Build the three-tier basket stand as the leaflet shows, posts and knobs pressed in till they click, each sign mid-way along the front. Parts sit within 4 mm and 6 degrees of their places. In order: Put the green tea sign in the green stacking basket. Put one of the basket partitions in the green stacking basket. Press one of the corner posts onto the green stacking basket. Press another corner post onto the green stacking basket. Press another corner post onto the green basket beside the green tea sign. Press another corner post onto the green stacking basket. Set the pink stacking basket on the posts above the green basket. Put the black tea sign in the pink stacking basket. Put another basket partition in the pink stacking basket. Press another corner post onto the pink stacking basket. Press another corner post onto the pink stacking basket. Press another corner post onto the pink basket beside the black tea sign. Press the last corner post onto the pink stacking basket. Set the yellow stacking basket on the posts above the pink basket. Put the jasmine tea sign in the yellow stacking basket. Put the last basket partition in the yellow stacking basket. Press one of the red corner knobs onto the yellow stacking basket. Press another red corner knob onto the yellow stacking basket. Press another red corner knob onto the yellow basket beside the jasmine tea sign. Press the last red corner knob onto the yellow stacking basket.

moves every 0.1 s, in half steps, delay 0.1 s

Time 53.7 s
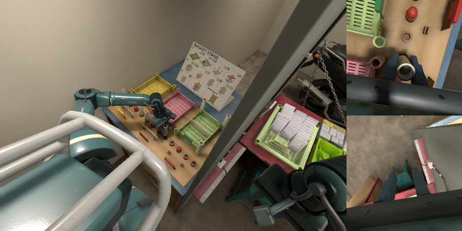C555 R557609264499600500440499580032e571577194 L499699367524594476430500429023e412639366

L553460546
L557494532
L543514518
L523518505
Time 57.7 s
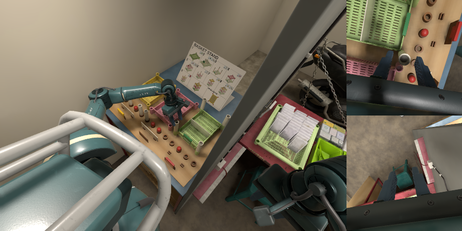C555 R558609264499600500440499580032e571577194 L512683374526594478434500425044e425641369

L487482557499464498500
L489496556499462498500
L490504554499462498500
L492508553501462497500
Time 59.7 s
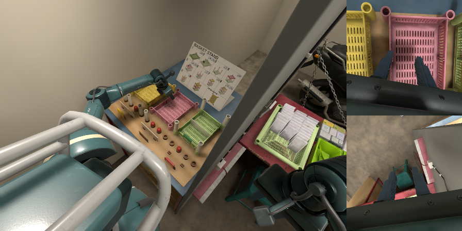C555 R557609264499600500440499580032e571577194 L502697429533591525560500420044e425643368

L502536546499472498500
L504540532502482499500
L504530518502490499500
hold
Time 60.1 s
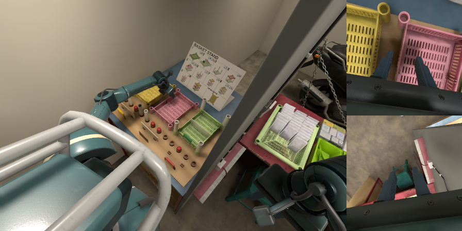C555 R558609264499600500440499580032e571577194 L503705436530591530571500430044e432647368

hold
hold
L496522501501502502500
L494546502
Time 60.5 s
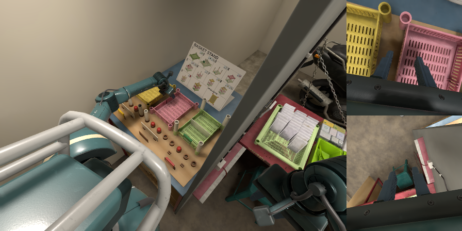C555 R557609264499600500440499580032e571577194 L502706436529591530571500430044e432647368

L494558500499500503500
L494550502501500502500
L496530501
L498510501501500502500
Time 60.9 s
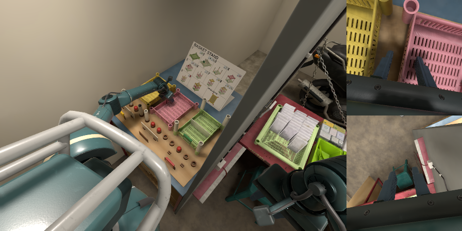C555 R558609264499600500440499580032e571577194 L501716436528591530571501430044e435650366

hold
hold
L499500498500500500460
L501500497500500500460
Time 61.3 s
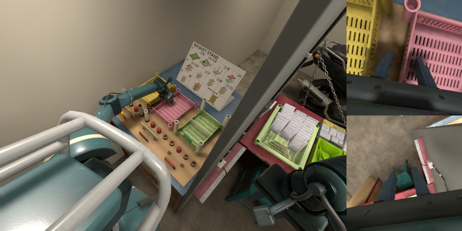C555 R558609264499600500440499580032e571577194 L501716436528591530571502430044e435650366

L502500499500500500460
L502500499500500500465
hold
hold
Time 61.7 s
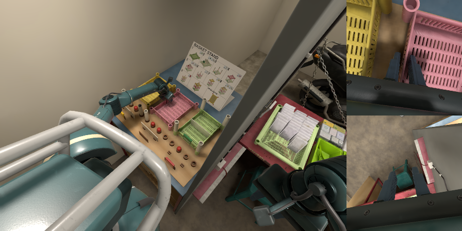C555 R558609264499600500440499580032e571577194 L501716436528591530571502430008e435650366

hold
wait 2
L500496500
L500472500
L500442500
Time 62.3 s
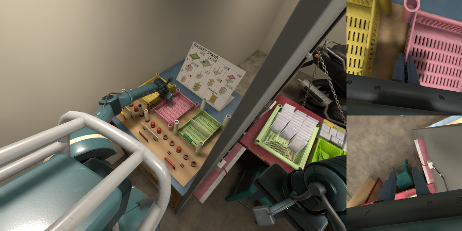C555 R558609264499600500440499580032e571577194 L501715436527591530571502430002e434650367

L500410500
L501396497
L501390497
L503388495
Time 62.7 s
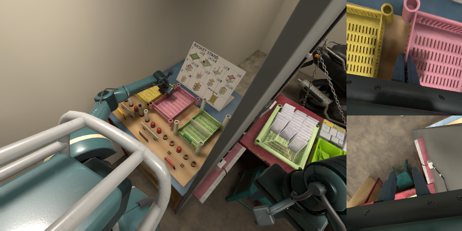C555 R557609264499600500440499580032e571577194 L501697436528591531571502430002e430643369

L504388494
L508388491500502500500
L511388488
L517394482
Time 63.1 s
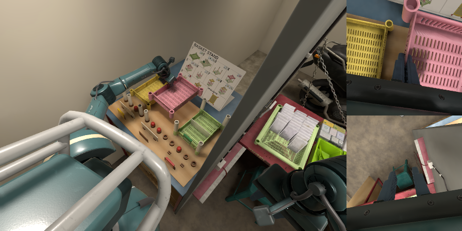C555 R558609264499600500440499580032e571577194 L503674434528591530571502429002e430635371

L532410469
L548434453
L564472438499500498500
L574508428
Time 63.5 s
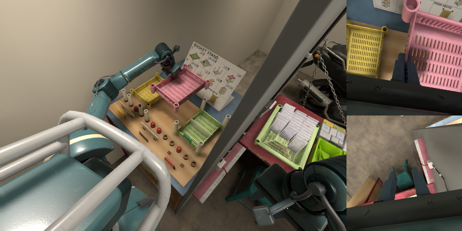C555 R557609264499600500440499580032e571577194 L511657427528591530571502429002e436632372

L576526423
L576528423497500499500
L576528423
L575530426497500497500
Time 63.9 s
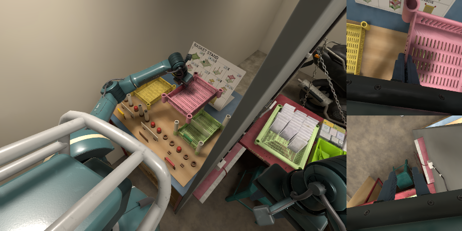C555 R558609264499600500440499580032e571577194 L527662412529591530571501430002e445636371

L567542434
L556554444
L535560464
L516552484
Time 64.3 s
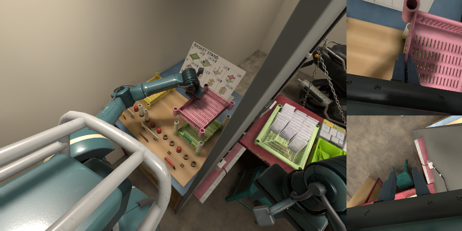C555 R558609264499600500440499580032e571577194 L540672399529591530571500430002e453641368

L503534497
hold
hold
hold
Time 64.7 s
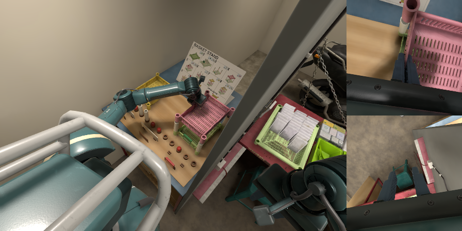C555 R558609264499600500440499580032e571577194 L541678398529591530571500430002e453643368

hold
L497502505
L496506508
L497510505
L499512503
